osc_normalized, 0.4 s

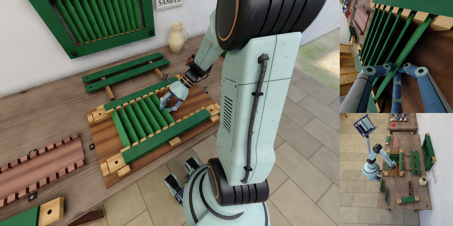R 340 -22 26, 8 75 -66, -8 -65 -75, 4, tips 0 -13 146, 7 6 144, -6 6 144. Base. Head -37 56. Camera 34 168 517, 45 -33 -83, -60 -80 0

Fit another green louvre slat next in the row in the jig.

[0.004, 0.007, -0.011, 0.000, 0.000, 0.000, 0.84, 0.000, -0.103, 0.039, 0.083, 0.064, 0.040, -0.089, 0.064, 0.046, 0.000, 0.000, 0.000, 0.000, 0.000]
